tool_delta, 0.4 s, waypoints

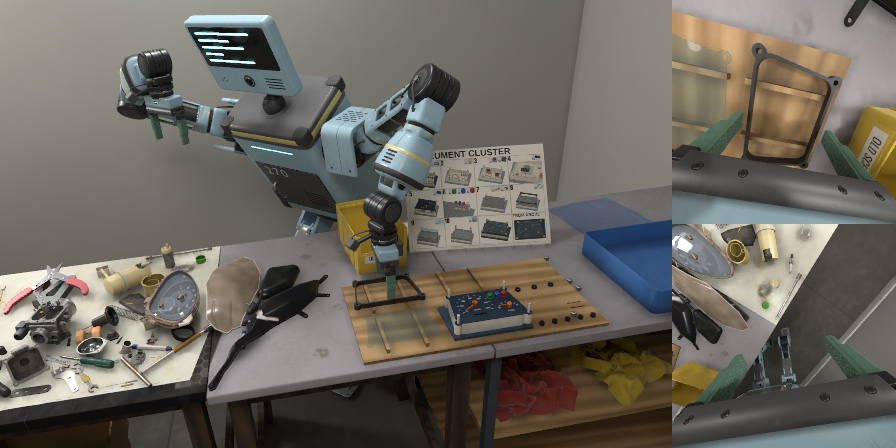R -505 417 1420, 0 100 0, -81 0 59, 110. L 76 736 1094, 1 100 0, -15 0 99, 110. Base. Camera 792, -3 46 89, 100 7 0

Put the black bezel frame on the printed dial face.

R500500500 L500500521 B500500500
